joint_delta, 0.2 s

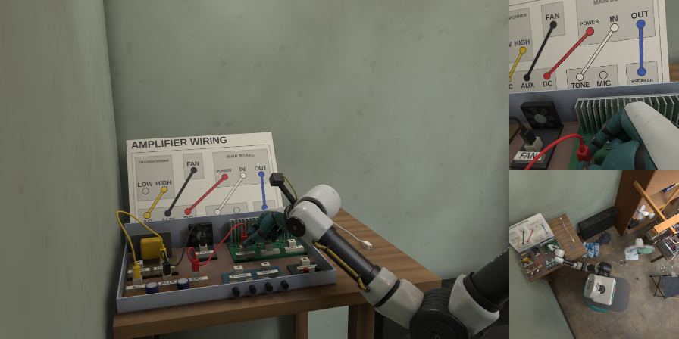R joints 42 1 96 -14 -70 72, 697 -266 46, 63 35 -69, 52 -85 4, 3, tips 19 35 125, 17 59 126, 7 45 62, -10 43 56, -22 42 51. Torso joints 188. Base. Camera 212 558 440, 48 -85 -22, -87 -49 -2

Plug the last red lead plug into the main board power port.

R502510516511482496507t498494499i499507499m500500502r500499502l501500500 B500500500
